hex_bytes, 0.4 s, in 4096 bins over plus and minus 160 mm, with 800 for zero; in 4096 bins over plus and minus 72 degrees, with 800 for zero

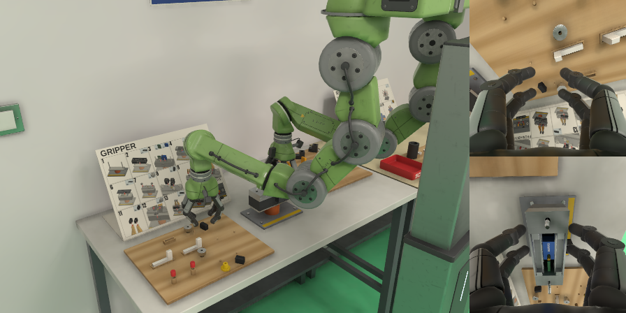R 147 649 1284, -2 100 -1, 59 0 -81, 60, tips 18 -38 146, 18 38 146, -18 38 146, -18 -38 146. L -105 656 1069, -2 99 16, -97 2 -26, 35, tips 18 25 146, 18 -26 146, -18 -26 146, -18 25 146. Base. Camera 762, -1 40 92, 100 2 0

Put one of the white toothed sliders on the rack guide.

A6A7FA6567F674B8046DA8007EB80080082C80080082C8018007E080082790B99B7A97E9630BDD80080880D8008068098007FE80980080C80B800800800
